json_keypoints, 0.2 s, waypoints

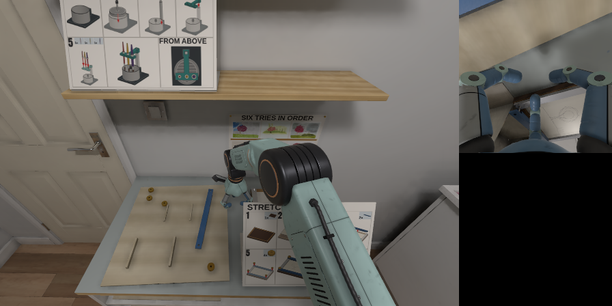R 581 189 73, 0 -1 -100, 63 -78 0, 45, tips 0 -31 132, 26 15 132, -27 15 133. Base. Camera 56 211 771, 78 1 -63, 1 -100 0
{"arm": {"points": [581.3, 190.1, 192.6, 560.6, 214.7, 72.6, 601.4, 164.1, 72.7], "thumb": [0.0, -30.6, 132.2], "index": [26.3, 15.4, 132.4], "middle": [-26.5, 14.7, 132.6]}, "base": [0.0, 0.0, 0.000]}

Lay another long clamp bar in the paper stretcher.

{"arm": {"points": [595.1, 235.3, 192.6, 582.6, 265.5, 72.7, 609.0, 205.8, 72.6], "index": [25.8, 14.9, 132.4], "middle": [-26.2, 14.7, 132.8]}, "base": [0.0, 0.2, 0.000]}
